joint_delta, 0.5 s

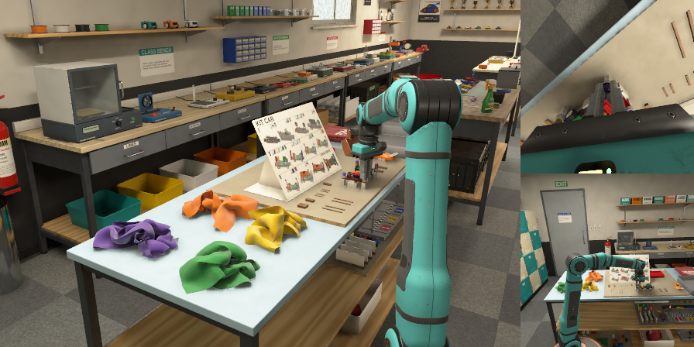R joints 63 8 101 0 71 -34, 361 -586 66, 0 0 -100, 49 87 0, 12. Base. Camera -4 952 618, 43 -84 -33, -89 -46 0

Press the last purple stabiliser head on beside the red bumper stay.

R500500502499497500488 B500500500
